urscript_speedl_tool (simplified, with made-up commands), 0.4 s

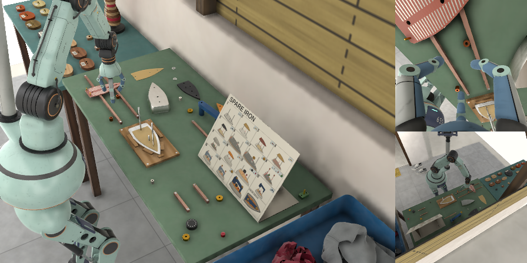R -377 1176 1733, 1 100 -2, 92 -1 -39, 84, tips 0 -45 147, 26 15 147, -64 37 147. Base. Camera 1246, 0 63 78, 100 0 0

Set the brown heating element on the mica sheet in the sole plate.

speedl(in_tool([0.121, -0.201, 0.006, -0.01, 0.00, -0.85]), a=5)
rq_move(105)
set_thumb([0.000, 0.000, 0.000])
set_index([0.000, 0.000, 0.000])
set_middle([0.000, 0.000, 0.000])
set_base([0.000, 0.000, 0.000])
